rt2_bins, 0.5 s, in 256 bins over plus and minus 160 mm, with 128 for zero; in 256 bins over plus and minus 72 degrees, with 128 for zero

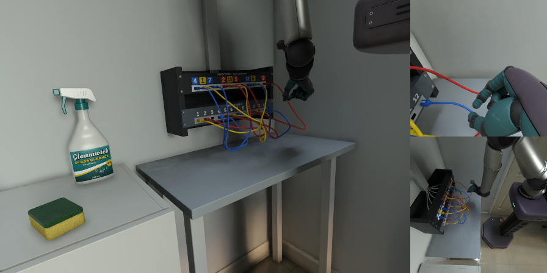R 483 -146 983, 70 -11 -71, -16 -99 0, 0, tips 15 35 123, 16 57 124, 6 44 73, -10 40 65, -21 39 59. Base. Camera -40 586 1031, 82 -53 -20, -56 -83 -8

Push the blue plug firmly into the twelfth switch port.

0 174 116 113 128 128 129 237 128 125 129 127 132 129 128 128 129 128 128 128 128 128 128 128 128 128
